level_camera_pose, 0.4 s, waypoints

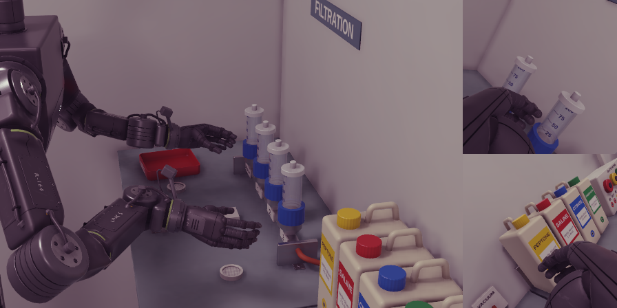R 19 672 1203, 78 28 56, 58 0 -81, 72, tips 13 -3 105, 18 82 105, 3 81 105, -10 82 102, -24 83 89. L -18 672 1573, 88 28 -40, -41 0 -91, 72, tips 13 3 105, 18 -82 105, 3 -82 105, -10 -82 102, -24 -83 89. Base. Camera 846, 0 41 91, 100 0 0
R505668551578528556558500419072t500500500i500500500m500500500r500500500l500500500 L496668643588528460459500409072t500500500i500500500m500500500r500500500l500500500 B500500500

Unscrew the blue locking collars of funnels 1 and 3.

R504668550578528556558500419072r500501500l500501500 L495668643588528460459500409072r500499500l500499500 B500529560
